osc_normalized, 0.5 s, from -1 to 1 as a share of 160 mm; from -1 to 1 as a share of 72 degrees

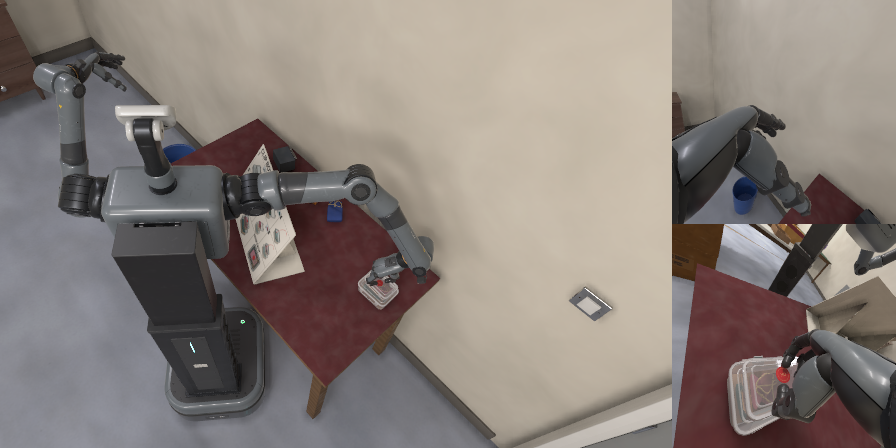R -9 -641 90, 1 -2 -100, 7 100 -2, 12, tips 17 27 107, 26 67 109, 6 44 75, -13 40 67. L 572 199 507, 25 -75 -62, -97 -19 -16, 96, tips 17 13 122, 29 -106 123, 6 -107 125, -18 -107 121. Base. Camera -715 -270 1476, 56 -14 -81, -10 -99 10

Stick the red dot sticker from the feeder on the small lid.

[-0.002, 0.015, 0.006, -0.056, 0.002, 0.000, 0.89, 0.000, 0.000, 0.000, -0.002, -0.029, 0.001, 0.000, 0.000, 0.000, 0.000, 0.000, 0.000, 0.000, 0.000, 0.000, 0.000, 0.000, 0.000, -1.00, 0.000, 0.000, 0.000, 0.000, 0.000, 0.000, 0.000, 0.000, 0.000, 0.000, 0.000, 0.000, 0.000, 0.000, 0.000]
